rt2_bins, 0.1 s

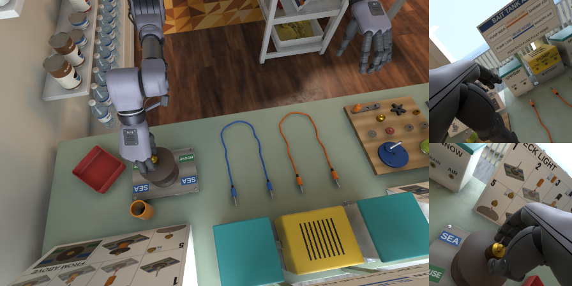R 517 -327 151, -1 1 -100, 98 -18 -1, 30, tips 15 24 124, 22 69 125, 5 69 125, -11 40 66, -27 37 59. L 395 265 267, 38 -9 -92, -92 -2 -38, 96, tips 15 12 123, 26 -105 124, 5 -106 125, -16 -106 122, -40 -102 103. Base. Camera 779 -176 740, -42 5 -91, 19 98 -4

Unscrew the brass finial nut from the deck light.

0 128 128 128 129 128 86 176 128 128 128 128 128 128 128 128 128 128 128 128 128 128 128 128 128 128 128 128 128 0 128 128 128 128 128 128 128 128 128 128 128 128 128 128 128 128 128 128
